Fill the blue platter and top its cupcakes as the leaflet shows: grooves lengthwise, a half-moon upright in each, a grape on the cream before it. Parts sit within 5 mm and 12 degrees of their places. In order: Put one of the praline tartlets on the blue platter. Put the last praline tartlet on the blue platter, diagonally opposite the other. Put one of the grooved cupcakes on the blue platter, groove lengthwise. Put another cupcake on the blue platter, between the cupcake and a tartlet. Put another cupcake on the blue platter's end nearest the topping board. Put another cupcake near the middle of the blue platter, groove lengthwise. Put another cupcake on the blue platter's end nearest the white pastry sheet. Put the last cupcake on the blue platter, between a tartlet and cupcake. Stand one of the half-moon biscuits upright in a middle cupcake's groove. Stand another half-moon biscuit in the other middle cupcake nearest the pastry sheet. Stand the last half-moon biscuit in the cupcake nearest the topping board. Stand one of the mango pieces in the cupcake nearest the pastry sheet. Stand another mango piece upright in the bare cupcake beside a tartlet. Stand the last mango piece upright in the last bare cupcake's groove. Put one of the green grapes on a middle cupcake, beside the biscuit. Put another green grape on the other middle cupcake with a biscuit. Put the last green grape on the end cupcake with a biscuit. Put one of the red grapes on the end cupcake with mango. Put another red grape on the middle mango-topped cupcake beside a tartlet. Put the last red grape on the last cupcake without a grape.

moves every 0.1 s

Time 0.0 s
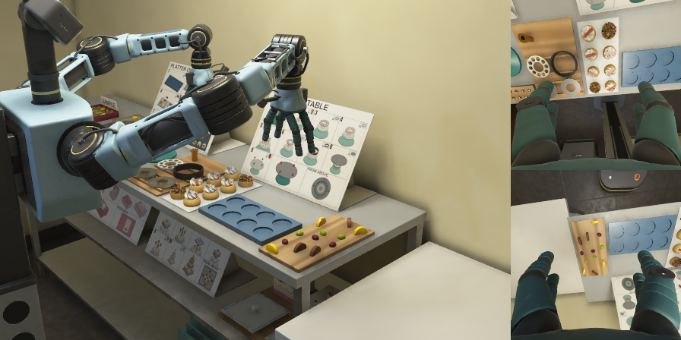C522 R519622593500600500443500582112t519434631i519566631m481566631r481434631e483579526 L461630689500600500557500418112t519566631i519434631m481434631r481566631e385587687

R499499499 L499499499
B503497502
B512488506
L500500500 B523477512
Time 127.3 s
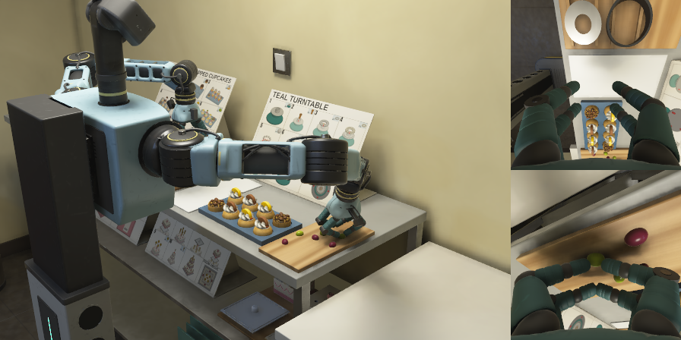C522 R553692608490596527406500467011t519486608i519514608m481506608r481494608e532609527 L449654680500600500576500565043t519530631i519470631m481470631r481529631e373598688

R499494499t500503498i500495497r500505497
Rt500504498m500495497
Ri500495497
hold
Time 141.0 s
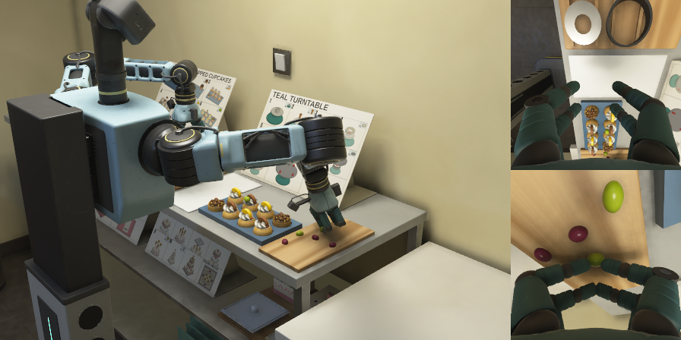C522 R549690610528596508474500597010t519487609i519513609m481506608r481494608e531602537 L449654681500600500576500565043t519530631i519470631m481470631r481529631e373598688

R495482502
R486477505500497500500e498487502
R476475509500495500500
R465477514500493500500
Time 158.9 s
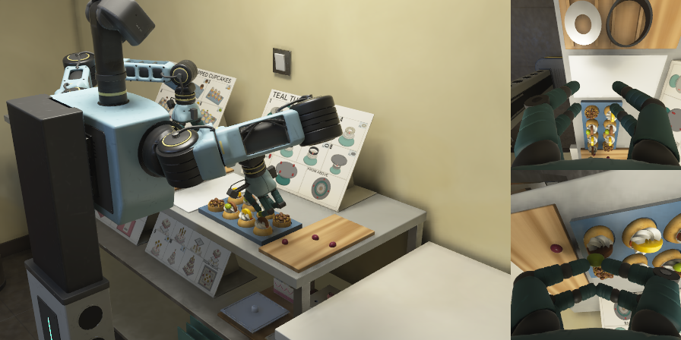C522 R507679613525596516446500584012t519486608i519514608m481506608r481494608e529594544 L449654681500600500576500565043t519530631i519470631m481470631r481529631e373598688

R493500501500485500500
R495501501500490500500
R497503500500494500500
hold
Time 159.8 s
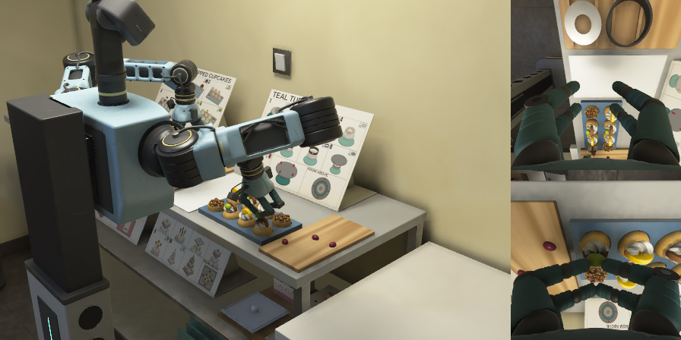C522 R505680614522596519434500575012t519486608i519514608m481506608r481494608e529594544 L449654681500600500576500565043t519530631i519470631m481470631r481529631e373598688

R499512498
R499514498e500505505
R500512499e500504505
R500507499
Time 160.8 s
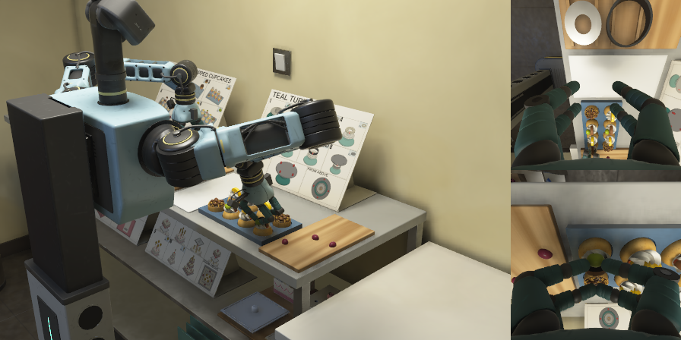C522 R505684613522596519434500575011t519486608i519514608m481506608r481494608e529596546 L449654681500600500576500565043t519530631i519470631m481470631r481529631e373598688

Rt500499500i500501500m500501500r500499500
Rt500497500i500503500m500503500r500497500
Rt500495500i500505500m500505500r500495500
Rt500494500i500506500m500510500r500490500
Rt500498501i500503501m500509501r500491501
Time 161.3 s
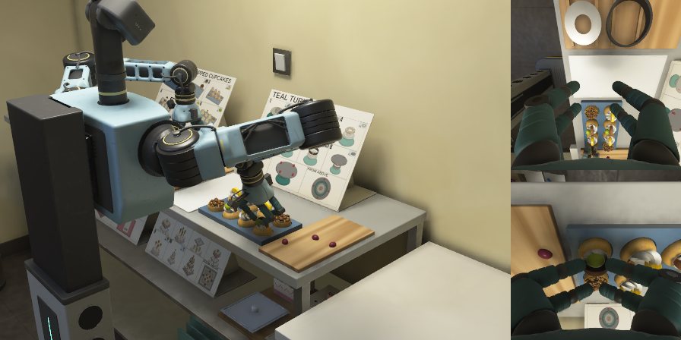C522 R505684613522596519434500575023t519480608i519519609m481514608r481486608e529596546 L449654681500600500576500565043t519530631i519470631m481470631r481529631e373598688

Ri500500501
Ri500499500
Rt500501500i500499500m500502500
Rr500499500
hold
R500498499
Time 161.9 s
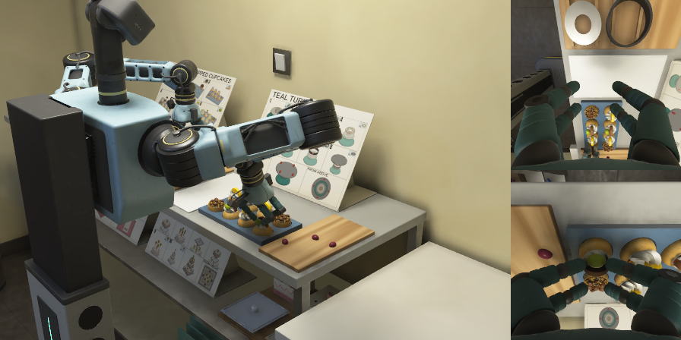C522 R505684613522596519434500575021t519481609i519519609m481519609r481482609e529596546 L449654681500600500576500565043t519530631i519470631m481470631r481529631e373598688

R502491498
R508483497
R526481494500502500500
R545484490500503500500
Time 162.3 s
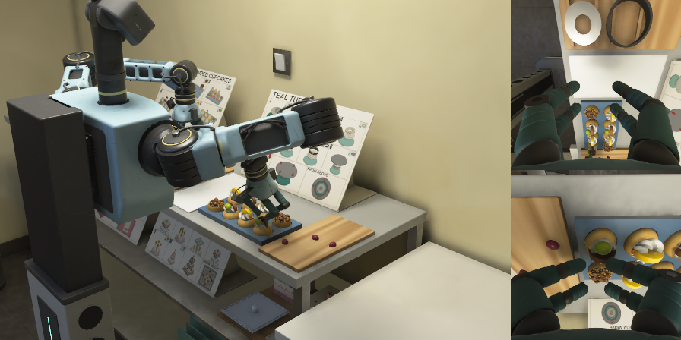C522 R509680613522596519435500576021t519481609i519519609m481519609r481482609e530594542 L449654681500600500576500565043t519530631i519470631m481470631r481529631e373598688

R566490486500504500500
R576496484500504500500e502502461
R575508484500505500500e502512469
R566518486e502519480
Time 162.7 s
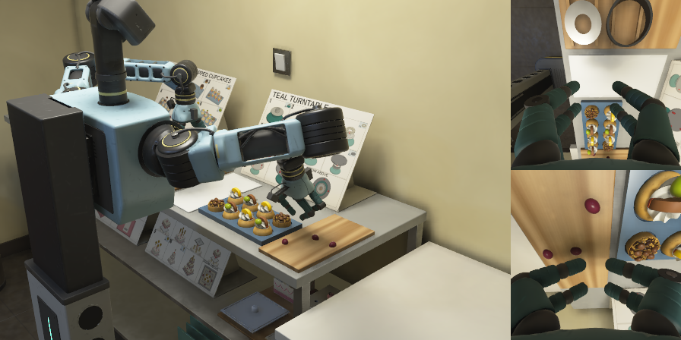C522 R533680608522596518438499579021t519481609i519519609m481519609r481482609e531595529 L449654680500600500576500565043t519530631i519470631m481470631r481529631e373598688

R545526489500503499500e503523489
R525528493e502517499
R510521497e502511504
hold
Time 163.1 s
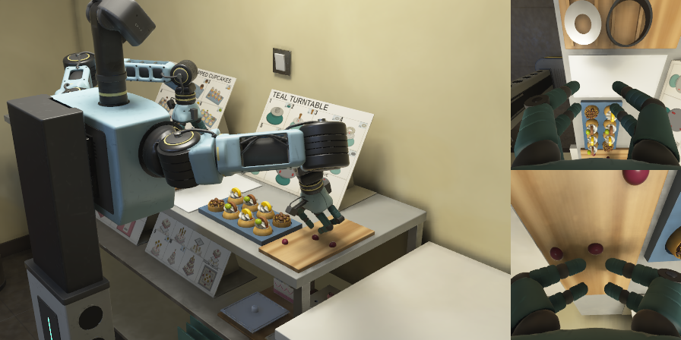C522 R542688606523596518440500580021t519481609i519519609m481519609r481482609e531601527 L449654681500600500576500565043t519530631i519470631m481470631r481529631e373598688

R500503499
hold
hold
hold
R499504499500503500500
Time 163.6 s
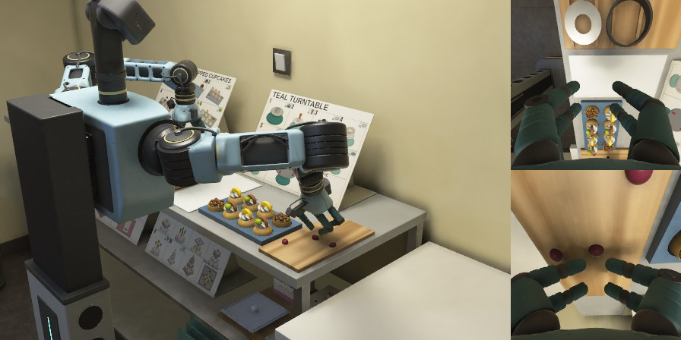C522 R542688606523596518440500580021t519481609i519519609m481519609r481482609e532602527 L449654680500600500576500565043t519530631i519470631m481470631r481529631e373597688

R499508499500504500500
R499512499500504500500
R499512499500503500500
R499510499
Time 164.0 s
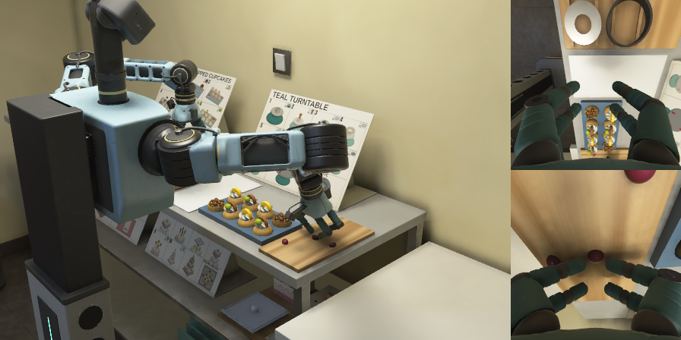C522 R542692606524596517443500582021t519481609i519519609m481519609r481482609e532603529 L449654681500600500576500565043t519530631i519470631m481470631r481529631e373597688

R500507499
R500504499
hold
hold
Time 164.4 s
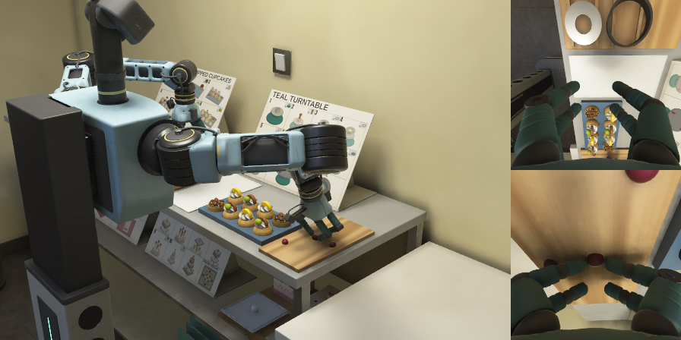C522 R542693606524596516444500583020t519482608i519518608m481519609r481482609e532604529 L449654681500600500576500565043t519530631i519470631m481470631r481529631e373597688

Rt500504501i500496501m500495500r500505500
hold
Rt500504501i500496501m500495500r500505500
Rt500504501i500496501m500495500r500505500
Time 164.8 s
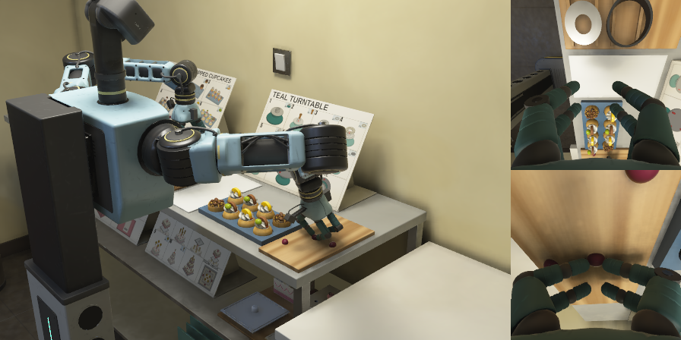C522 R542693606524596516444500583013t519486609i519515609m481514609r481487609e532604529 L449654681500600500576500565043t519530631i519470631m481470631r481529631e373597688

Rt500499500i500501500m500495500r500505500
Rm500495500r500505500
Rt500498500m500495500r500505500
Ri500501501m500495500r500505500
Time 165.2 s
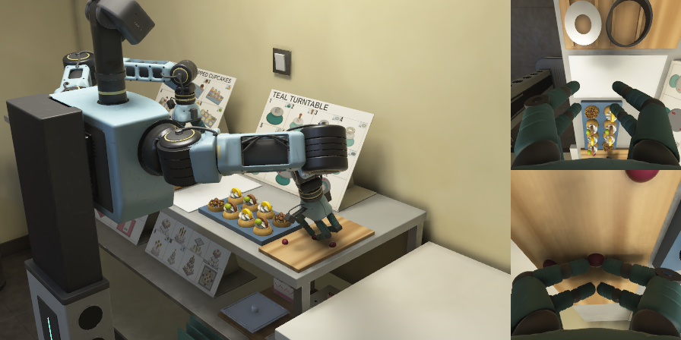C522 R542693606524596516444500583013t519486608i519515607m481508609r481492609e532604529 L449654681500600500576500565043t519530631i519470631m481470631r481529631e373597688

Rm500497500r500502500
Rt500501500i500497499m500497497r500503497
Rt500504498i500493496m500494494r500506494
Rt500506497i500490494m500491492r500509492
Ri500491495m500492493
Rt500506497i500491495m500492494
Rr500508494
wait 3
R499500499
R499499499
hold
R500498499
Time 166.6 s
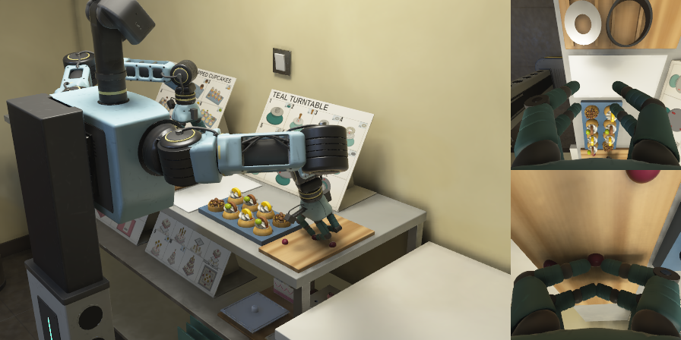C522 R542693606524596516444500583010t519487607i519513607m481505607r481495607e532604529 L449654681500600500576500565043t519530631i519470631m481470631r481529631e373597688

Rt500504499i500494497m500495497r500505497
Rt500502500i500497499m500497499r500503499
R499498499t500502499
R499497500i500496498r500503498
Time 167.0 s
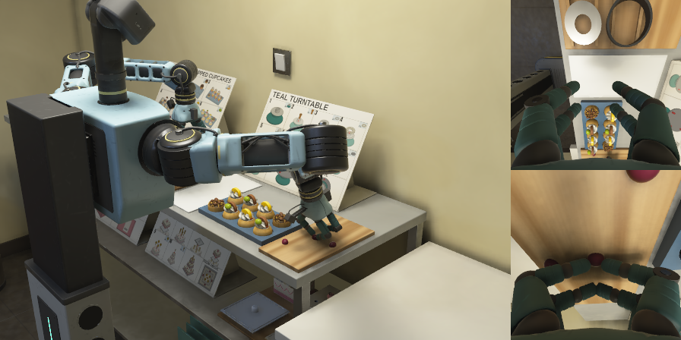C522 R542692606524596516444500583011t519487608i519514608m481506608r481494608e532604529 L449654681500600500576500565043t519530631i519470631m481470631r481529631e373597688

R499496500t500503498i500495497r500504497
R499495499
R499494499m500495497r500505497
hold
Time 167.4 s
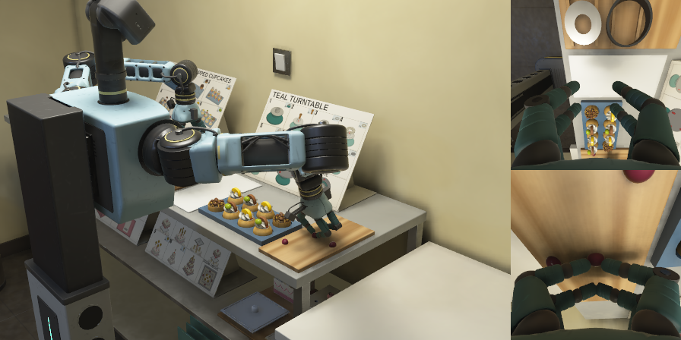C522 R542691606524596516444500583011t519487608i519514608m481506608r481494608e532603528 L449654681500600500576500565043t519530631i519470631m481470631r481529631e373597688

Ri500494497
Rt500504498
hold
hold
R500496499t500503498
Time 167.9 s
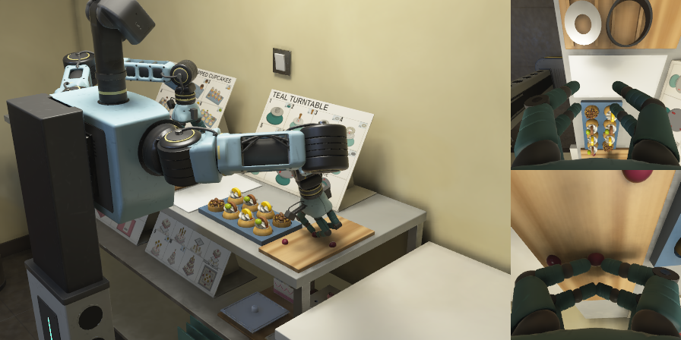C522 R542691606524596516444500583010t519487608i519514609m481506608r481494608e532603528 L449654681500600500576500565043t519530631i519470631m481470631r481529631e373597688

R499492500
R497485501
R493480505
R486476512500499500500
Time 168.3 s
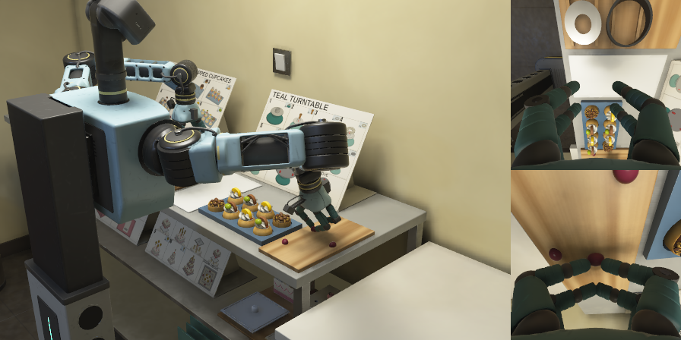C522 R541686607524596517444500583010t519487608i519513608m481506608r481494608e532602528 L449654680500600500576500565043t519530631i519470631m481470631r481529631e373597688

R478475521e499488518
R468478531500498500500e498488531
R460484538500498500500e496489542
R456490543500497500500
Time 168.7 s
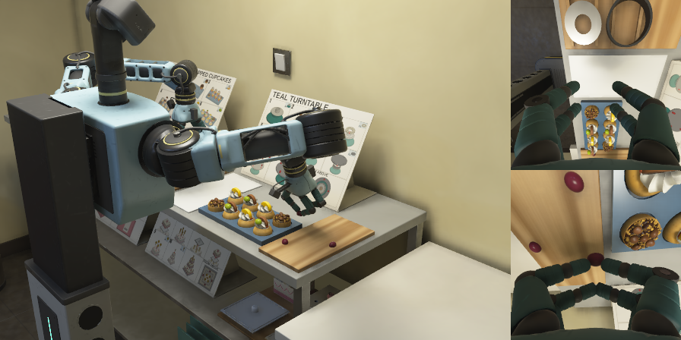C522 R531679617524596517442500581010t519487608i519513608m481506608r481494608e531598536 L449654681500600500576500565043t519530631i519470631m481470631r481529631e373598688

R454495545
R453498545500497500500
R453499545t500504498i500493496m500494496r500506496
R452500544501497500500t500505497i500492495m500493495r500507495e481504552
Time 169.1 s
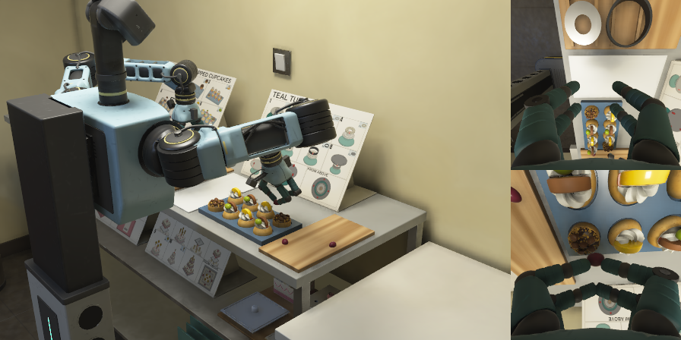C522 R516679632524596517440501580010t519487608i519513608m481506608r481494608e528598554 L449654681500600500576500565043t519530631i519470631m481470631r481529631e373598688

R453500544501497500500t500506496i500491494m500492494r500508494e477504551
R453499545501497500500t500507496i500490493m500491493r500509493e474506549
R453499545501497501500t500508495i500489492m500490492r500510492e471508547
R454499544501497501500i500488491m500490491r500511491e468509545
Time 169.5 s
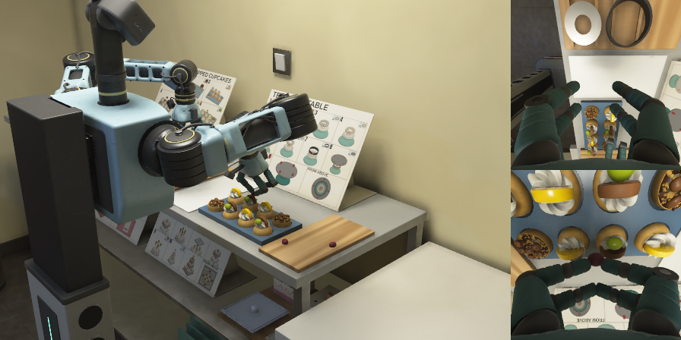C522 R501679648523596517437501578010t519487608i519513608m481505608r481495608e519600571 L449654681500600500576500565043t519530631i519470631m481470631r481529631e373598688

R455499542501497500500m500489491e465508542
R460500537
R467499530501498500500
R478501520
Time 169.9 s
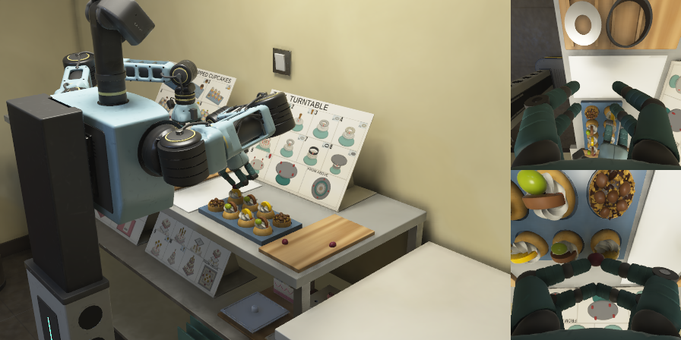C522 R488679660523596518436501577010t519487608i519513608m481505608r481495608e508602583 L449654681500600500576500565043t519530631i519470631m481470631r481529631e373598688

R488503511
R495503505t500507496i500489493m500491493r500509493
Rt500504497i500493495m500494496r500506496
Rt500503498i500494496m500496497r500505497
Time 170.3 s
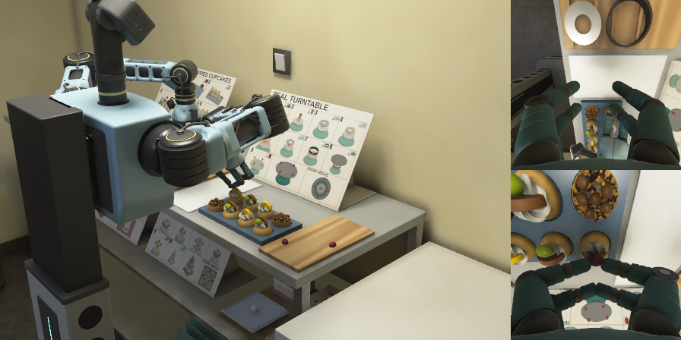C522 R486680663522596518435500576010t519487608i519513609m481506608r481495609e505604586 L449654681500600500576500565043t519530631i519470631m481470631r481529631e373598688

hold
R500499498501500500500
Rt500504498
hold
hold
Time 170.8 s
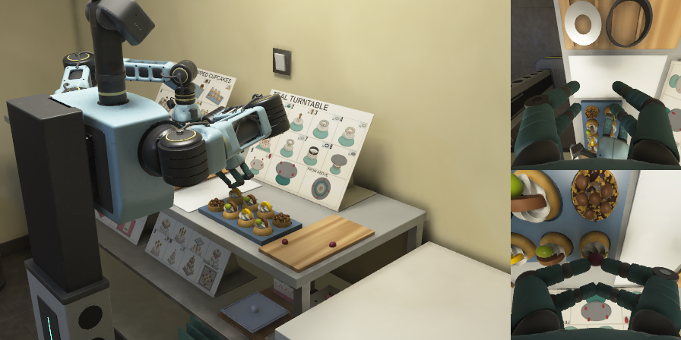C522 R486680663522596519435500576010t519487609i519513609m481506608r481495609e505604586 L449654681500600500576500565043t519530631i519470631m481470631r481529631e373598688

R501506499
R501511498500499500500
R501514498
R501512498
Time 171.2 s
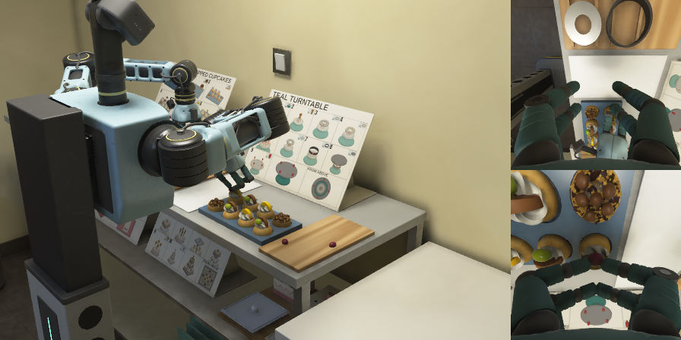C522 R486682663522596519435500576010t519487609i519513609m481506608r481495609e505606586 L449654681500600500576500565043t519530631i519470631m481470631r481529631e373598688

hold
hold
hold
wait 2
R500500498
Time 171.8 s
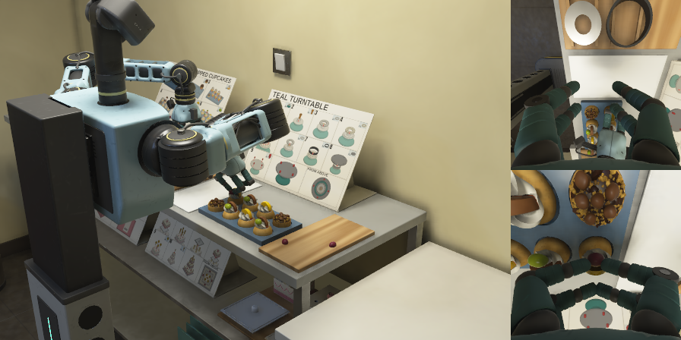C522 R486684662522596519435500576010t519487609i519513609m481506608r481495609e505607586 L449654681500600500576500565043t519530631i519470631m481470631r481529631e373598688

R501500498
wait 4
Rt500503498i500496497m500496497r500504497
Rt500501499i500498499m500499499r500501499
Rt500499500i500501500m500501500r500499500
Rt500496500i500503500m500503500r500497500
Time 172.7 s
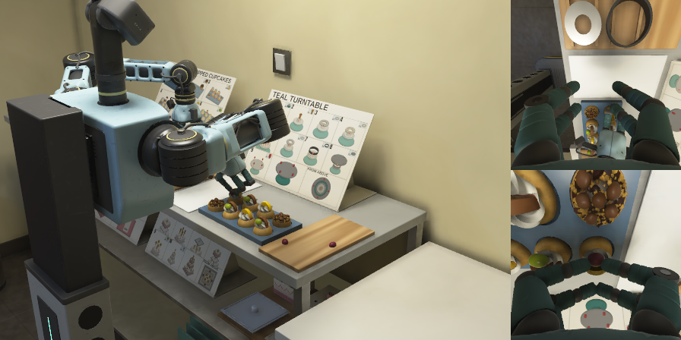C522 R486684662522596519435500576011t519486609i519514609m481507609r481494609e506607586 L449654681500600500576500565043t519530631i519470631m481470631r481529631e373598688

Rt500495500i500505500m500505500r500495500
Rt500493500i500507500m500510500r500489500
Rt500496500m500509500r500490500
Rt500500501i500501500m500507500
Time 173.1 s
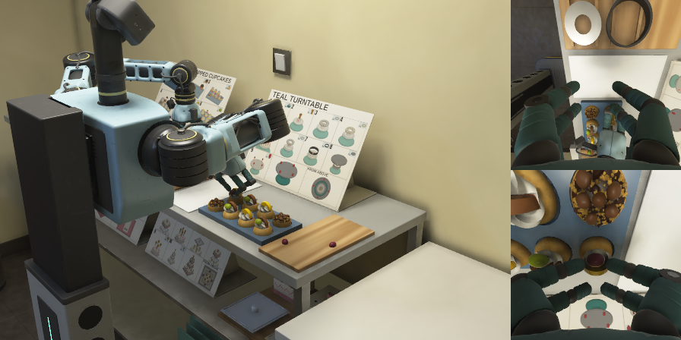C522 R487685662522596519435500576025t519479609i519520609m481515609r481485609e506607586 L449654681500600500576500565043t519530631i519470631m481470631r481529631e373598688

Rt500502500i500498500
hold
hold
hold
R500498498
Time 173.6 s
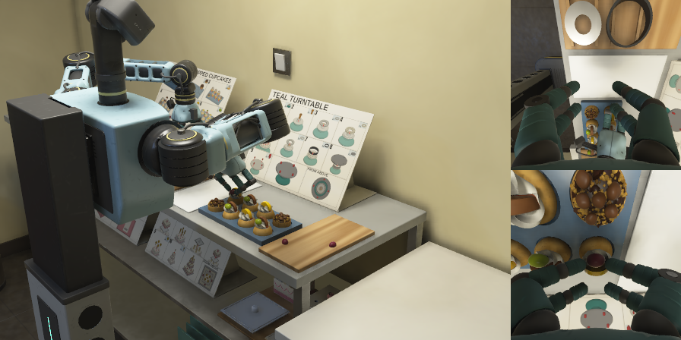C522 R486684662522596519435500576021t519481609i519519609m481519609r481482609e505607586 L449654681500600500576500565043t519530631i519470631m481470631r481529631e373598688

R501492496500501500500
R503485492500502500500
R511483479500506500500
R520486464500511500500e523483478
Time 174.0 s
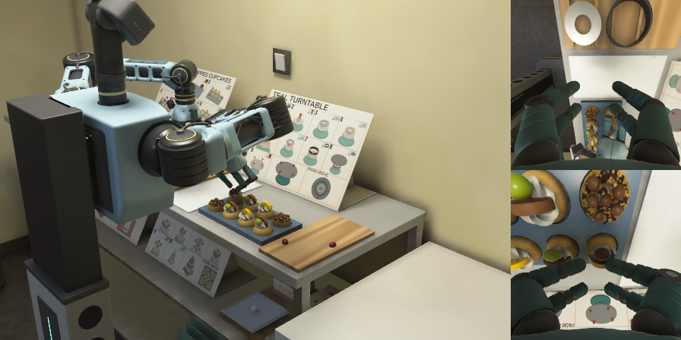C522 R488680659523596518437500578021t519481609i519518609m481519609r481482609e508605584 L449654681500600500576500565043t519530631i519470631m481470631r481529631e373598688

R530491447500516500500e532482466
R536496436500520500500e535483458
R539499429499522500500e535487452
R540500427499523500500e533490447
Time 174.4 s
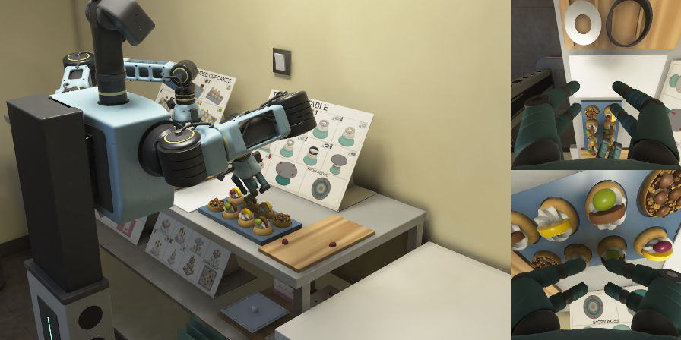C522 R500679639526595514456499590021t519481609i519518609m481519609r481482609e519599571 L449654681500600500576500565043t519530631i519470631m481470631r481529631e373598688

R541500427499523500500e529491444
R541500427499523500500e525493441
R541500426499523500500e521495437
R540501428499523500500e516497436
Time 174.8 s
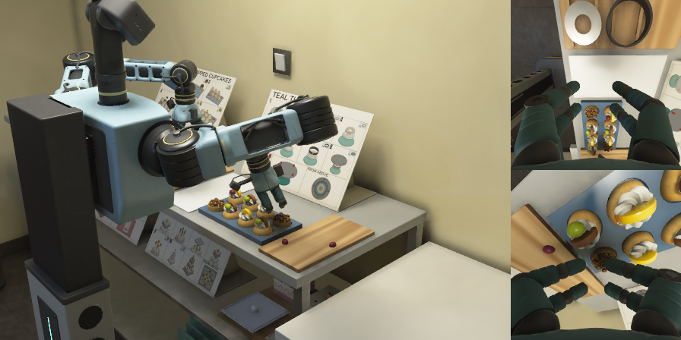C522 R513679615529595507480499598021t519481609i519518609m481519609r481482609e528596551 L449654681500600500576500565043t519530631i519470631m481470631r481529631e373598688

R535509435499521500500e511504444
R529518446499517500500e507508455
R519525463498511500500
R510526479498506500500
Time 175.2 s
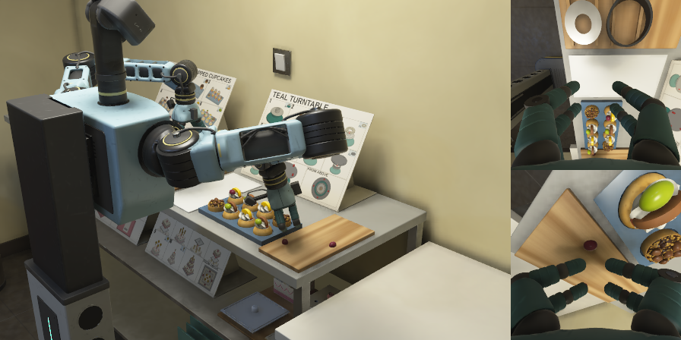C522 R522685599529596502497499600021t519481609i519518609m481519609r481482609e531597534 L449654680500600500576500565043t519530631i519470631m481470631r481529631e373598688

R504518491499503500500
hold
hold
hold
hold
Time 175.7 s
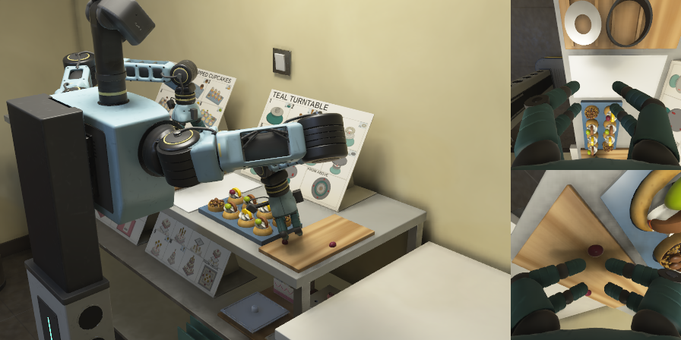C522 R523688597529596500499500600021t519481609i519518609m481519609r481482609e531600534 L449654681500600500576500565043t519530631i519470631m481470631r481529631e373598688

R500500499
R500502500500496500500
R500506501500489500500
R500510501500486500500e501510496
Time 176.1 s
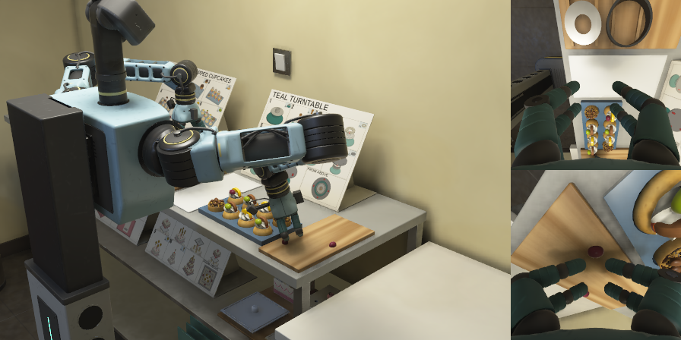C522 R523689598529596502493500600021t519481609i519518609m481519609r481482609e531600534 L449654681500600500576500565043t519530631i519470631m481470631r481529631e373598688

R500513501500488500500e502513495
R500512500500493500500e501515498
R500509500e501509499
hold
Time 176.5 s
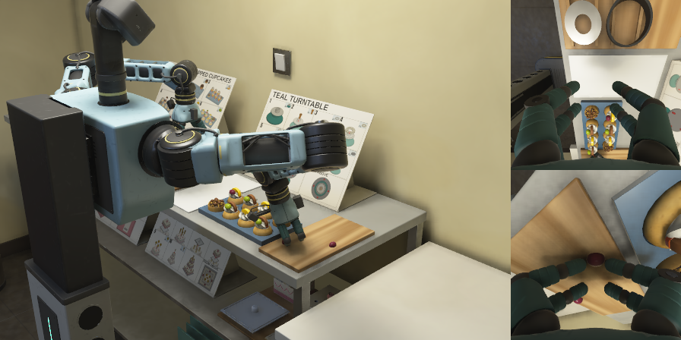C522 R523693598529596504484500599020t519482608i519518608m481519609r481482609e532604533 L449654681500600500576500565043t519530631i519470631m481470631r481529631e373598688

R499503499
Rt500500501
Ri500501501
hold
Ri500501502
Rt500499502
R499500499
R499497499
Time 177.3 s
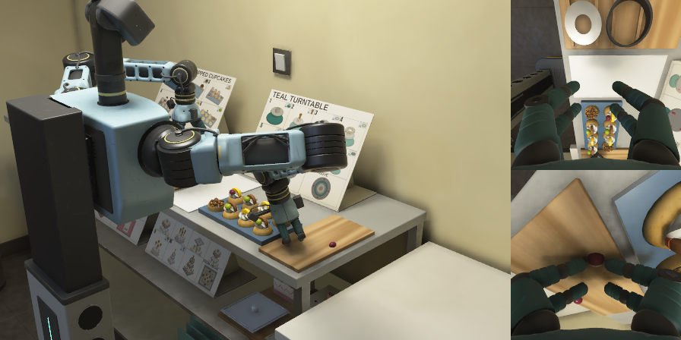C522 R523693598528596504484500599020t519482609i519518609m481519609r481482609e532604532 L449654681500600500576500565043t519530631i519470631m481470631r481529631e373598688

hold
R499499499
R499502499
R499504499t500500499i500500499
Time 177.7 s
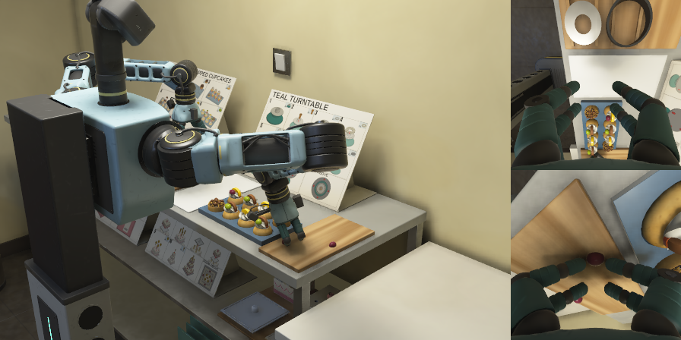C522 R523692598529596505484500599021t519481610i519519610m481519609r481482609e532604532 L449654681500600500576500565043t519530631i519470631m481470631r481529631e373598688

R499505499
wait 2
Rt500500501
Ri500500501
hold
Rt500504501i500496501m500495500r500505500
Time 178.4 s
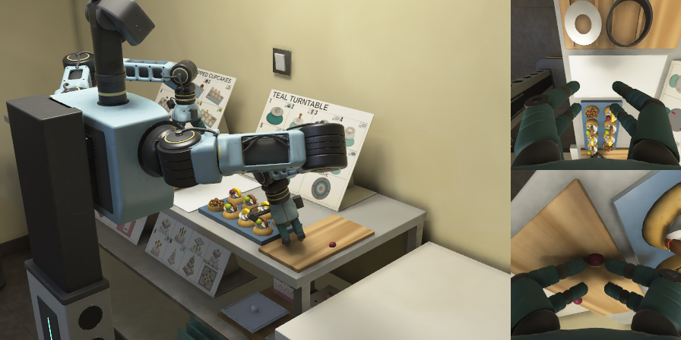C522 R523693598528596504484500599021t519481608i519518608m481519609r481482609e532604533 L449654681500600500576500565043t519530631i519470631m481470631r481529631e373598688

hold
Rt500504501i500496501m500495500r500505500
Rt500504501i500496501m500495500r500505500
Rt500499501i500501501m500495500r500505500
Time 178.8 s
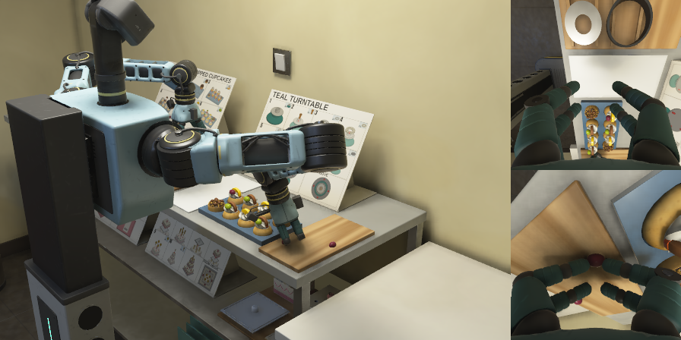C522 R523693598528596505484500599013t519486608i519515608m481513609r481487609e532604533 L449654681500600500576500565043t519530631i519470631m481470631r481529631e373598688

Rm500495500r500505500
Rm500495500r500505500
Rm500495500r500505500
R500502498t500499501i500501501m500499500r500501500
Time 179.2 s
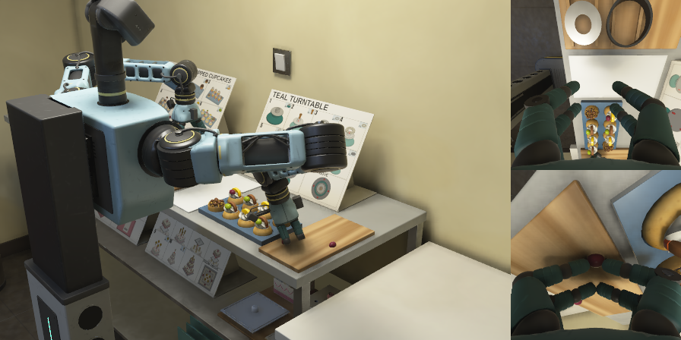C522 R523693598528596505484500599013t519486608i519515608m481507609r481493609e532604533 L449654681500600500576500565043t519530631i519470631m481470631r481529631e373598688

Rt500502500i500497499m500497497r500503497
hold
Ri500496499
hold
R500502499
hold
R500501499
R500500499
hold
R500499499
hold
R500498499
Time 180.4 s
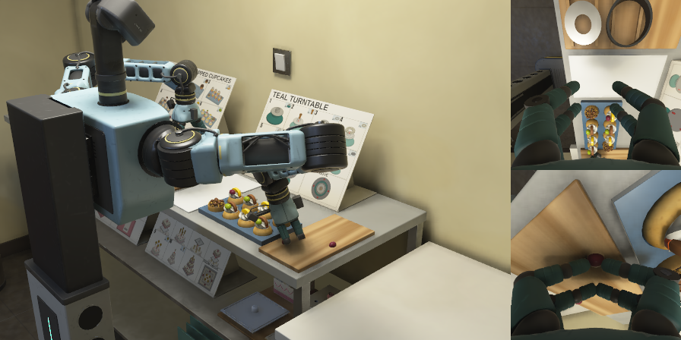C522 R523693598529596504484500599012t519486608i519514608m481506608r481494608e532604532 L449654681500600500576500565043t519530631i519470631m481470631r481529631e373598688

hold
R499498499
R499497499
R499496499
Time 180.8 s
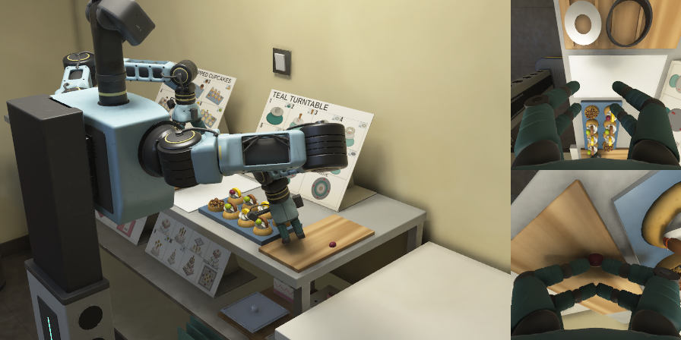C522 R523692598529596504484500599012t519486608i519514608m481506608r481494608e532604532 L449654681500600500576500565043t519530631i519470631m481470631r481529631e373598688

R500494499
R500495499
R500496499
hold
